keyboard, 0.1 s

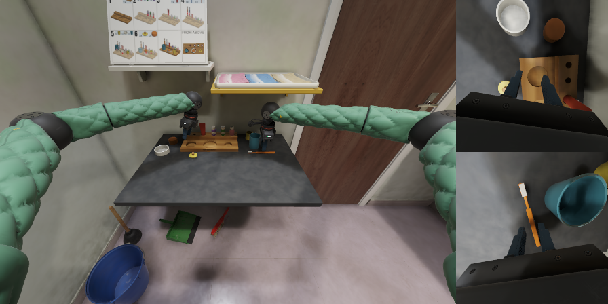R 197 462 711, -1 99 10, 0 -10 99, 26. L -234 415 757, -32 94 11, 27 -2 96, 40. Base. Head 0 34. Camera 513, 0 58 82, 100 0 0

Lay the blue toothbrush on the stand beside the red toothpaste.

L> a1 f2 w1 q4 l1 x3
